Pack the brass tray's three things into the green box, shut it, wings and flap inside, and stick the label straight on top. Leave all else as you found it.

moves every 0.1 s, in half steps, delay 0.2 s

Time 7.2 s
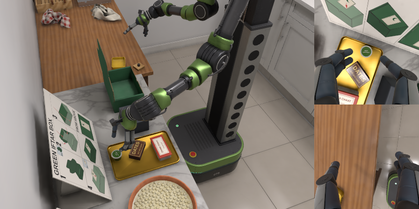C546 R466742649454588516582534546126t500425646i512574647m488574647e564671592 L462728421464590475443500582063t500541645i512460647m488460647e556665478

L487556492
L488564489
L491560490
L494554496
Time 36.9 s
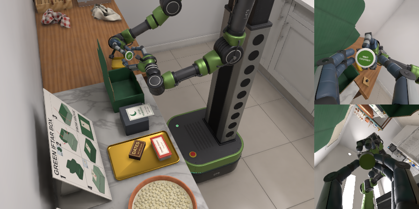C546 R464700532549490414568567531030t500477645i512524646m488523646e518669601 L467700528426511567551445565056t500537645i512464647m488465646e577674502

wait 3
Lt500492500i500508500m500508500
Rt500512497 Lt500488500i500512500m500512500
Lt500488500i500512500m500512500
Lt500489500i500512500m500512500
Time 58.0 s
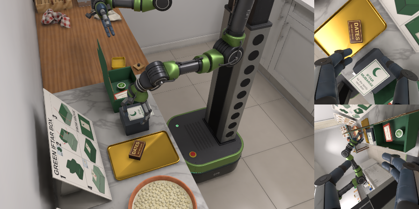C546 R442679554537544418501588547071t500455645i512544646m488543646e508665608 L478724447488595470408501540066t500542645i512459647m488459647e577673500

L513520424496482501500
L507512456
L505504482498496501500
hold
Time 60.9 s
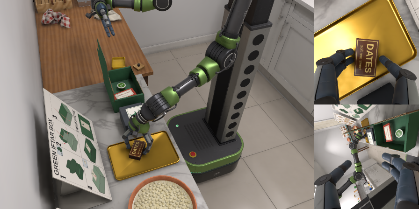C546 R442679554537544418501588547071t500455645i512544646m488543646e508665608 L480747426491594467403500526054t500536645i512465647m488465647e568671491

Lt500495499i500504499m500504499
Lt500488497i500509498m500508498
Lt500484496i500512497m500512497
L502494499
L503472501500502500500t500485496i500513497m500513497
L503446503500506500500
L502418514500514500500
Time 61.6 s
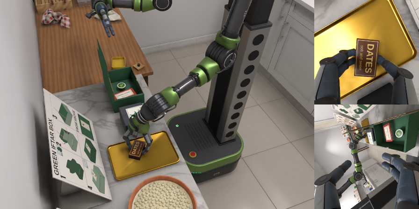C546 R442679554537544418501588547071t500455645i512544646m488543646e508665608 L480747426491594467403500526045t500531645i512469647m488469647e568671491

L502404527500522500500
L498406547500528500500
L496418564500530500500
L492436587500534500500
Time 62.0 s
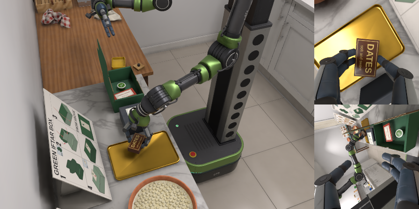C546 R442679554537544418501588547071t500455645i512544646m488543646e508665608 L480735428489594467406500533044t500531645i512469647m488469646e571672493

L490452604500536500500
L486470618502536499500
L484484627502534499500
L480494628502534499500
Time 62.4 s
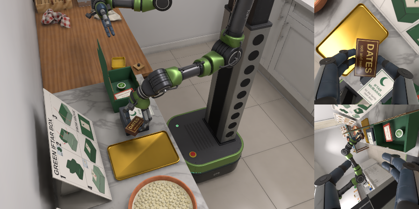C546 R442679554537544418501588547071t500455645i512544646m488543646e508665608 L478723443482594470414500552044t500531645i512469647m488469646e575673498

L479500631500532500500
L472500629500534500500
L470500629502534499500
L465500627503536501500
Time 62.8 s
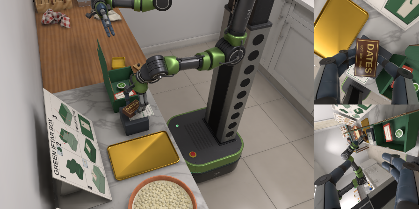C546 R442679554537544418501588547071t500455645i512544646m488543646e508665608 L474721465477594474427501568044t500531645i512469647m488469646e579674502

L463502626503538501500
L460506622503540501500
L458512619502540499500
L464516602502536499500
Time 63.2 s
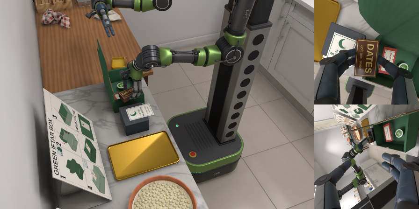C546 R442679554537544418501588547071t500455645i512544646m488543646e508665608 L468721488472594480444501583044t500531645i512469647m488469646e578674503

L471518581502528499500
L484512547501518502500
L494504521501508502500
hold
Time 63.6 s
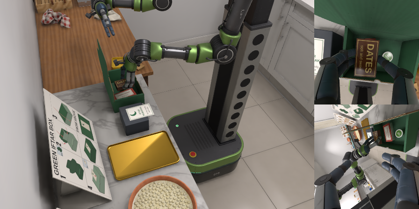C546 R442679554537544418501588547071t500455645i512544646m488543646e508665608 L460724508469594487463501593044t500531645i512469647m488469646e571673504

hold
hold
hold
hold
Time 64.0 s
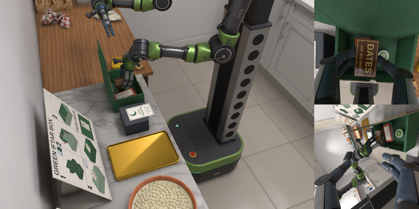C546 R442679554537544418501588547071t500455645i512544646m488543646e508665608 L459725510468594488467501594044t500531645i512469647m488469646e570673504

hold
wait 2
L501522496
L501546496
L499562496500498500500
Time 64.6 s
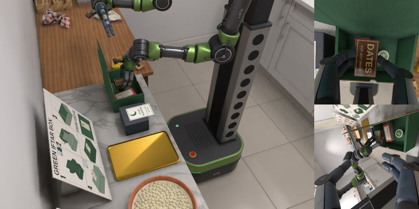C546 R442679554537544418501588547071t500455645i512544646m488543646e508665608 L459725510468594488466500594044t500531645i512469647m488469646e570673504

L499562498
L502554499
L502540499
L502522499
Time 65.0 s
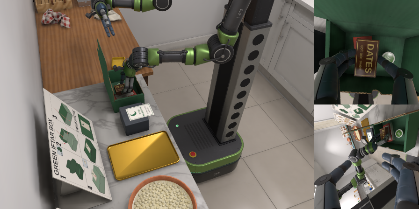C546 R442679554537544418501588547071t500455645i512544646m488543646e508665608 L459736510468594488466501594044t500531645i512469647m488469646e569672504

L502508499
hold
hold
R499502490501500510500 L502500499t500489498i500510498m500510498
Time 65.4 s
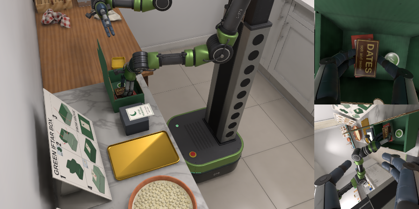C546 R442679554537544418501588547071t500455645i512544646m488543646e508665608 L459740510468594488466501594044t500531645i512469647m488469646e568672504

R496506480505498522500 Lt500496499i500503499m500503499
R495506477508498531500 Lt500501500i500499500m500499500
R495506478510498537500 Lt500502500i500498500m500498500
R496504482508500539500 L504496499t500503500i500497500m500497500
R496504487508498539500 L504494501t500504500i500496500m500496500
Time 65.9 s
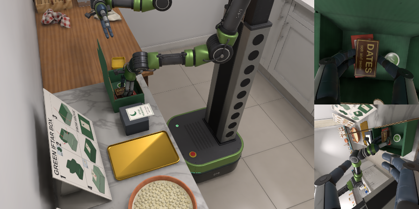C546 R441680552533549419491587549071t500455645i512544646m488543646e508665607 L459740510468594488466501594047t500532645i512468647m488468646e568672504

R496504489508498539500 L504492501t500512500i500489500m500489500
R496504489509498541500 L503486501t500510500
R496506489509500541500 L502466499i500493500m500493500
R497506490509500541500 L501444497
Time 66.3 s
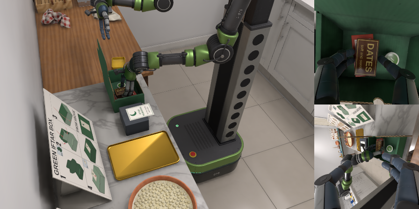C546 R439682549520560423470579553071t500455645i512544646m488543646e509666606 L459740510468594488466500594057t500538645i512463647m488463647e568672504

R496506493508498539500 L506428492499504504500
R496506493508498539500 L509424482499510511500
R496506495508498539500 L519426462500518519500
R496506495509498541500 L527426441499524523500
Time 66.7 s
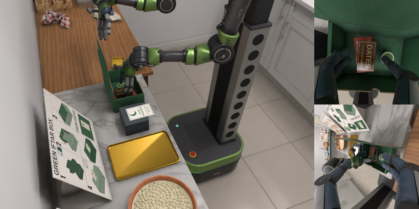C546 R438683548504567426451566557071t500455645i512544646m488544646e513667605 L459731509467594488466500594071t500544645i512456647m488456647e570673504

R494508496511498541500 L532428423498528528500
R492508496511500541500 L532430412497530530500
R491510499508500539500 L529434402498530532500
R490512501508498539500 L524438398497530530500
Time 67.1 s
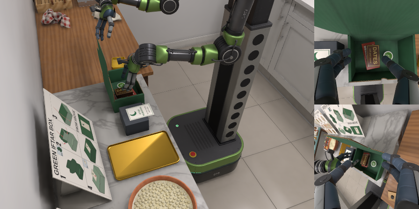C546 R436685547488570430436549560071t500455645i512544646m488544646e517669605 L463718500454588493479497598071t500544645i512456647m488456647e577674503

R487516504508498539500 L509444398497528530500
R482520508509498541500 L491450402497528528500
R475530514509500541500 L467456416498528528500
R469538521510500539500 L449460432498528528500
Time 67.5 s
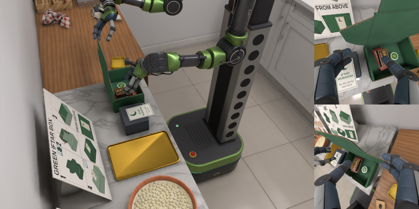C546 R433687547471569434426528561071t500455645i512544646m488544646e521670605 L466706483437577502499496600071t500544645i512456647m488456647e579674501

R466542524509500533500 L442466456498524526500
R468540523506500525500 L449474472498518520500
R480526517503500516500 L467484490499510511500
L486492496499504504500
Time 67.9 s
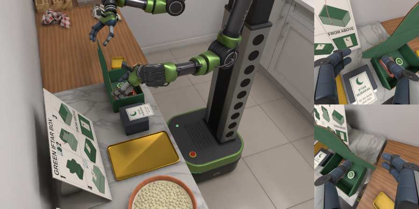C546 R428694550455564437422506562071t500455645i512544646m488544646e524671605 L458699470426565513516499599071t500544645i512456647m488456647e569672493

R501500502
hold
R502498499
hold
